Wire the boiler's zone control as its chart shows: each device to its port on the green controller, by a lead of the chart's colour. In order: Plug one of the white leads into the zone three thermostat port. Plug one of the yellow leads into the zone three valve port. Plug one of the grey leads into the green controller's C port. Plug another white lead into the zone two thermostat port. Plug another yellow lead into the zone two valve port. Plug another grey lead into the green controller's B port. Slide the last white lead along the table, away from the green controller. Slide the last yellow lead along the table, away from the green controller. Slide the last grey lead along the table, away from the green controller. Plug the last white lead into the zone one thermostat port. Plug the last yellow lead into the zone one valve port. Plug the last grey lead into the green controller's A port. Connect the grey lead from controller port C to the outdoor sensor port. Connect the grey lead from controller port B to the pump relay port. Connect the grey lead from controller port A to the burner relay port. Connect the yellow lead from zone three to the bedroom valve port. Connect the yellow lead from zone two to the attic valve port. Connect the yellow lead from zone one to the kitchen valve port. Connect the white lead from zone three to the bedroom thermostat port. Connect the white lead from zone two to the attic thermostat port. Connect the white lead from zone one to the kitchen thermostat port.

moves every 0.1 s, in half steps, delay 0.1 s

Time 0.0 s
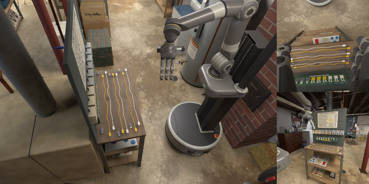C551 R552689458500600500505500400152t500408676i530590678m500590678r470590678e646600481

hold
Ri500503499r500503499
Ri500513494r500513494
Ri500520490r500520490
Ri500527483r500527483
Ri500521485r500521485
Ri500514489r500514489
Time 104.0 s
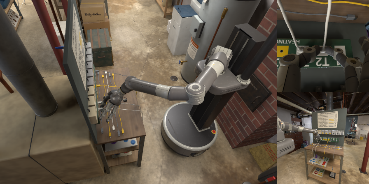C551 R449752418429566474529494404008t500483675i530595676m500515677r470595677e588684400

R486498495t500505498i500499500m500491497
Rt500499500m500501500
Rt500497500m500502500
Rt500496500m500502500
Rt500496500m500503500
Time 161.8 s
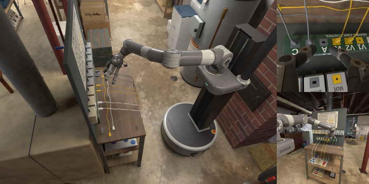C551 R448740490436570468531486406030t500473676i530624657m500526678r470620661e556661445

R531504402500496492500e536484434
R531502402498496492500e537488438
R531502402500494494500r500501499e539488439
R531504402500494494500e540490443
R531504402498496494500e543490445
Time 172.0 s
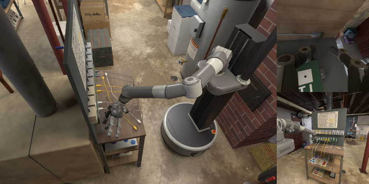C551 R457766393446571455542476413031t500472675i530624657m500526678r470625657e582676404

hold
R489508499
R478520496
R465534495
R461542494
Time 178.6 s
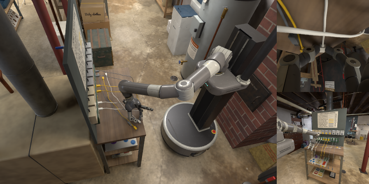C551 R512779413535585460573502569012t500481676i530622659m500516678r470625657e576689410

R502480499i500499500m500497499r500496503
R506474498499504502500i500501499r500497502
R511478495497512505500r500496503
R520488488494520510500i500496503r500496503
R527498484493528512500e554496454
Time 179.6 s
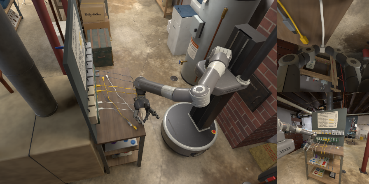C551 R520775407505584445590521539012t500480676i530615664m500515678r470616664e595683394

R516522491494516508500
R507524496493508504500
R502520499491500498500
R499518502482492495500e448502529
R497514505471488493500e422498547
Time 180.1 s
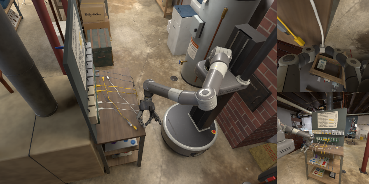C551 R524780405493580440593528525011t500480676i530615664m500515678r470616664e601684391

R497516505469488492500
R497512505471490493500
R499508502484494496500
R500506500495496497500
hold
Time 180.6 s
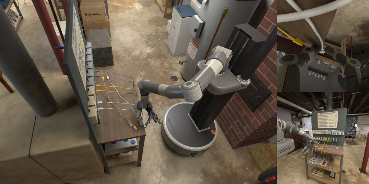C551 R524782406502563422592530526012t500480676i530615664m500515678r470616664e583683403

hold
Rt500507498m500491497
Rt500514495i500496503m500480492r500496503
Rt500521491i500492505m500470485r500492505
R502500499t500522490i500492505m500470484r500492505
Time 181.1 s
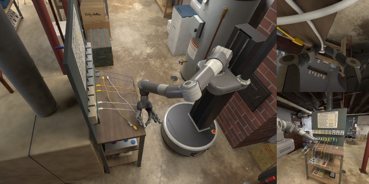C551 R524782405502563422592530527010t500480676i530615665m500514677r470615664e582683404

R502490499i500492505m500471485r500492505
R502480499i500492505r500492505
R499470498t500516493i500492505m500478489r500492505
R500464494501502498500t500511496i500491504m500486494r500491504
R502454483t500510496i500494503m500488495r500492504
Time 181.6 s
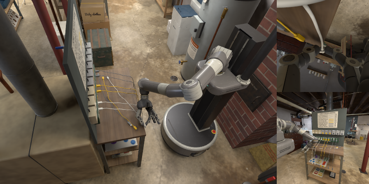C551 R524778405503563422592529527009t500481675i530602673m500513677r470603672e583680403

R503442472501502496500t500510497i500495502m500487495r500494503e524462483
R504426464502504493500
R504412455502506491500t500511496m500485494
R505406451504506491500t500513495m500481492
R505404451504506491500t500515494m500478490e553434481
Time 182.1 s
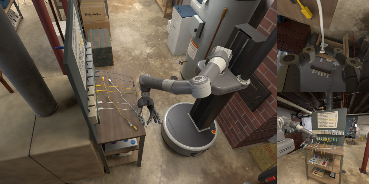C551 R524760397503564423594524523009t500481675i530595676m500514678r470594677e591666398

R505404451502506491500t500517493m500475488r500501500e552438486
R505404449502506491500t500518492m500472486e548438493
R503404449502506491500t500520491m500469484e549438497
R505404449502506491500e548442499
R505404449502506491500e546446502
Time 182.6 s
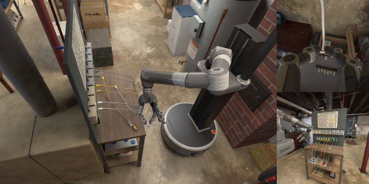C551 R526733383503566425597515517008t500482675i530595676m500514678r470595677e605648395

R505404451502506493500
R503404451502506493500
R505404451502506491500
R503404451502506491500e532460512
R503404451502506491500e530466510
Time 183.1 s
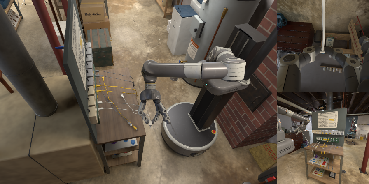C551 R527706369504568427599507511008t500482675i530595676m500514678r470595677e617633397

R505404449502506491500
R505404451502506491500
R504404453502506493500
R501408460502508493500e511472518
R496418485500512494500e509476516
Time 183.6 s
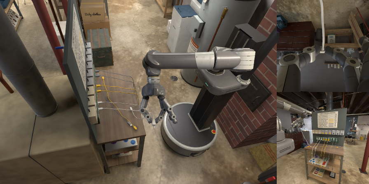C551 R528679355505570429600498505008t500482675i530595676m500514678r470595677e623623402

R489432513501516496500
R482446548499522498500
R477456575498526499500
R473464590499526498500t500518492m500472486e511480516
R470468595500528500500t500520491m500469484
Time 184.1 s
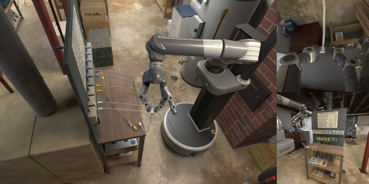C551 R524661362494570429599494487008t500482675i530594676m500514678r470595677e627615407

R470470595500528500500
R473468597500528500500
R469468600502530499500t500518492m500472486r500499500e499492511
R470470595502528499500t500515493i500499500m500477489e495496505
R473474584502526499500t500517492m500474487e494494508
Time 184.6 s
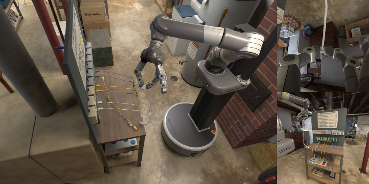C551 R516652390475570433592494460008t500482675i530595676m500514678r470595677e628611411

R477476573500522500500t500519491m500470485e492494508
R483482552500516500500t500518492m500472486
R490490530500510500500t500512495i500499501m500480491r500498500
R497496511t500509497m500485494
Rt500508497m500486495r500499500
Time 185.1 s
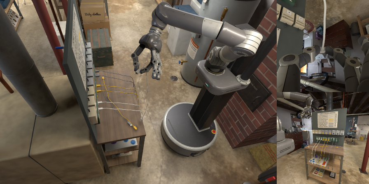C551 R510646407464570438583494444009t500482675i530593676m500514678r470593677e626609413

R501500502502500501500i500501500r500502500
R500500500m500486494
hold
R500490500
R500476500
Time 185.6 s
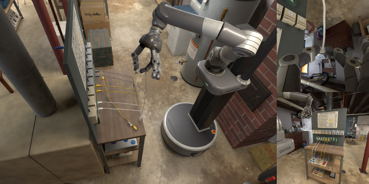C551 R510646407463570439583495444010t500482675i530594677m500514678r470594677e626610413

R500454500
R502432501
R507418504
R514416505e507474531
R518430505e509480525
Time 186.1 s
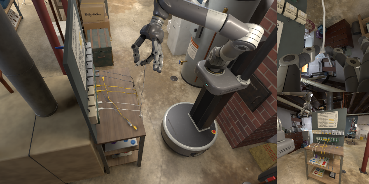C551 R511631408463571439583495444010t500482675i530594677m500514678r470594677e627604419

R522452506t500511496i500500499m500483493e515484519
R525476510t500512495m500481492e519490509
R528492511t500509496m500486494
R528502511
R528506511
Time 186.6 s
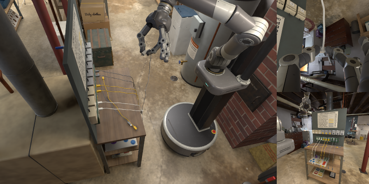C551 R517620410463570439583495444009t500482675i530594676m500514678r470594677e632601423

R526506511
R526504511
R527506509
R527508509499500498500
R522522511499504498500
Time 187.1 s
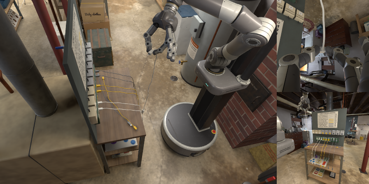C551 R525621413463570439583495444009t500482675i530594676m500514678r470594677e639601421

R516540512502508499500
R508564508502512499500
R502586506499516498500e507546444
R493600504499518498500m500485494
R485606504502520499500t500509497
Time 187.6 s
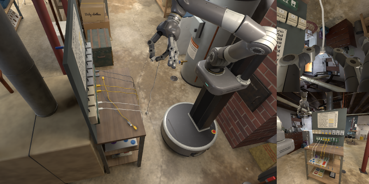C551 R529636416458570442577494436009t500482675i530594676m500514678r470594677e644608412

R478606502502520499500t500510496m500483493r500501499
R471602500502520499500t500513495m500480491e486562450
R466602499502518499500t500515494m500477489e481564453
R466600497500516500500t500517493m500474487e479560460
R464598497500516500500t500519492m500471485e478556465
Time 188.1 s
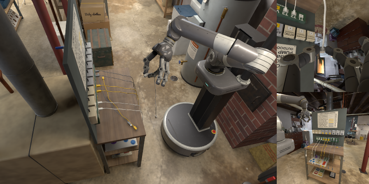C551 R521665416449571451564494424009t500482675i530594676m500514678r470595676e641624398

R464600496502514499500t500520491m500469484e476558467
R464600496502514501500m500469483e475562470
R463600494501514502500e477564471
R461600494500514500500e475562476
R461600494500514500500e475564478
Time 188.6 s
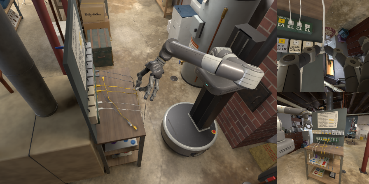C551 R511693415442571459553494415008t500482675i530594676m500514678r470595676e633640389

R461596494500514500500e476566480
R461592492500514500500e475566484
R452582490501512502500
R442570487501512502500
R433556483498512501500e462552498
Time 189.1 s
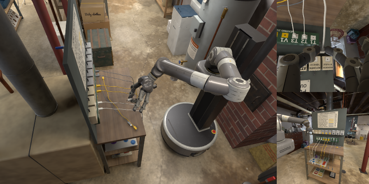C551 R499719414438571467542495409008t500482675i530594676m500514678r470595676e625658385

R426542479498510501500
R419536479500508500500
R417532479500508500500e447538512
R426530481501508502500e454538513
R435526481501508502500e460532513
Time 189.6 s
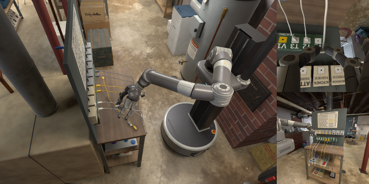C551 R478732410435571474532494405008t500482675i530594676m500514678r470595676e612670387

R450518485499506502500e470528510
R468510488499504502500
R483502492
R495498495t500516493i500500501m500473487r500499501
Rt500511496i500498501m500481492r500497501
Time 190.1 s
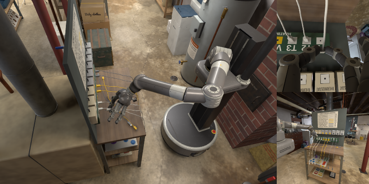C551 R466737407433571477527494404008t500482675i530594676m500514678r470595676e605675389

Rt500508497i500498501m500486494
Ri500499500r500499500
R498506499i500501500r500501500
R494514500r500502500
R487530497499498502500
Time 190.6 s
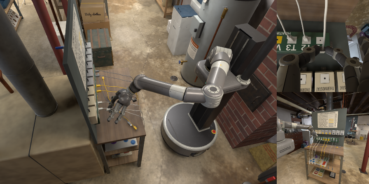C551 R466738407433571477527494404009t500482675i530593677m500514678r470593677e604676389

R480546495497498505500
R474552497500500506500t500510496i500501500m500484493e482548509
R472548495500498506500e480550512
R476536494t500512495m500480491r500500499
R481520497499500502500t500514494m500477489
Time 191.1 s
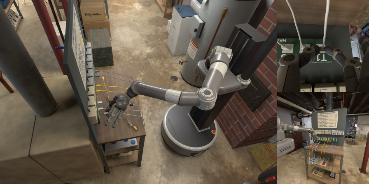C551 R460749406431568475529495404009t500482675i530595677m500514678r470594677e600685392

R487506497t500513495m500479491
Rt500508497i500499500m500485494r500499500
Rr500500501
hold
hold
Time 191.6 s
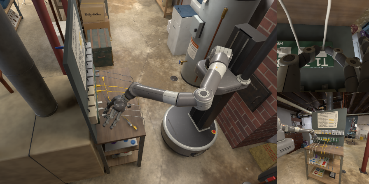C551 R457752405430567475529495404009t500482675i530594677m500514678r470594676e598687393

R498500499
R493500498
R487500499
R485498498
R482498497
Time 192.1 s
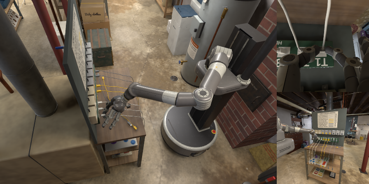C551 R456752405430567475529495404009t500481675i530594677m500514678r470594677e597687394

R480498495t500511496m500482492r500501499
R478502496t500513495m500479490
R478500494t500515494m500476489
Rt500517493m500473487
Rt500518492m500470485
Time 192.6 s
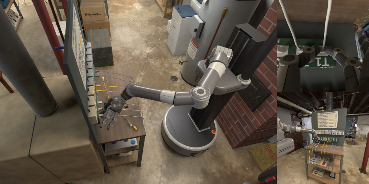C551 R452752404430567475529495404009t500482675i530594677m500514677r470595676e594687396

Rt500519491m500468483
hold
Rt500519492
R498498499
R504498501e507510496
R504500501e509508495
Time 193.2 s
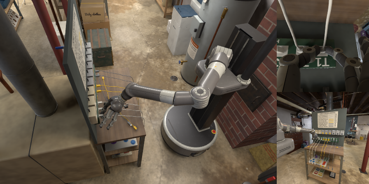C551 R452752404430567475529494404008t500483675i530594677m500514677r470595676e594687396

Rt500517493m500472486r500499500
Rt500515494m500475488
Rt500517493m500473487
Rt500515494i500498500m500475489r500498501
R494500500t500514495i500499500m500478490r500499501
R487500497t500516493m500474487
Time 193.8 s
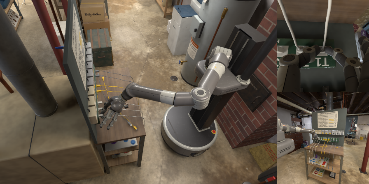C551 R452752404430567475529495404009t500482675i530593677m500514678r470594676e595688395

R487498497t500513494i500501500m500477489
R489500497t500511496m500481492
R495500497t500504499m500493498
R502500499t500499500i500499500m500501500
Rt500498500m500502500
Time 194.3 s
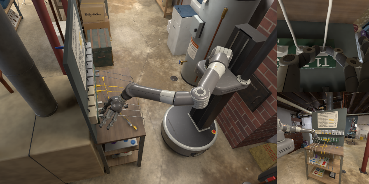C551 R452752404430567475529495404009t500482675i530593677m500515678r470593677e594688396

R500498500t500497500m500502500
R507492502t500496500m500503500
R516484506t500494501i500514493m500506500r500516492
R527468522t500497501i500517491m500505500r500520489
R535456538i500521488m500503500r500519489e523472485
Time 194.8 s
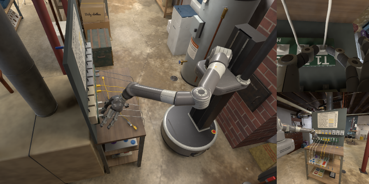C551 R454750405430567475529495404019t500477675i530595676m500520678r470597676e595686394

R538454546t500499500i500515490r500515489e520472488
R535458544i500512492r500512490
R526472528500494500500i500509493r500509493
R522492511502488499500i500507495
R525500499504480501500r500502498
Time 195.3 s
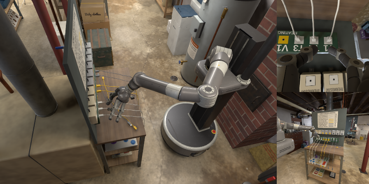C551 R463739415430567473531494405024t500475676i530620660m500523678r470622659e600678392

R536502496506470500500i500502498
R546504495506462498500r500501499e493488504
R552506494508456498500
R556506493508452500500
R558504490508452498500
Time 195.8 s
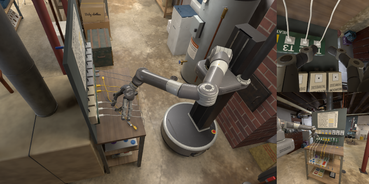C551 R475740413441569458558500418024t500475676i530624657m500523678r470625657e599675392

R556504493508452498500
R554504491508452498500e476480517
R556506491508450498500e476486517
R556506491508450498500e481486514
R554506491508452498500e481488514
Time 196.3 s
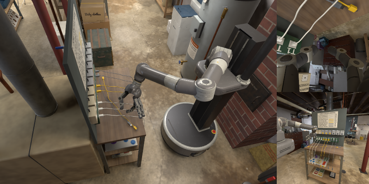C551 R491742410464573442588506453024t500475676i530624657m500523678r470625657e595669395

R553508489508452498500e481492514
R542514488508452498500e479500514
R532524487508452498500e475512515
R519536485508452498500
R506544486508452498500
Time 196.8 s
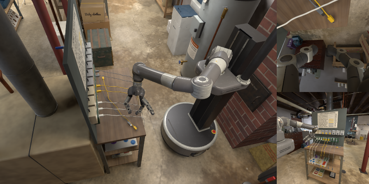C551 R504745407493578438600507497024t500475676i530624657m500523678r470625657e590669398

R500550484508452498500
R498554484508454500500
R495552483508454500500
R497550482508454500500
R496546485506460500500e479548522
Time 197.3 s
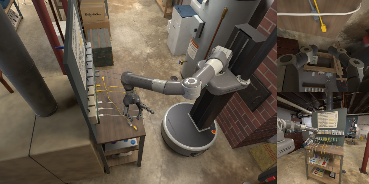C551 R505759403522582448590504543024t500475676i530624657m500523678r470625657e580679405

R498540486506466500500
R499528490504478501500
R500516494502488501500
R499506498501494502500
hold
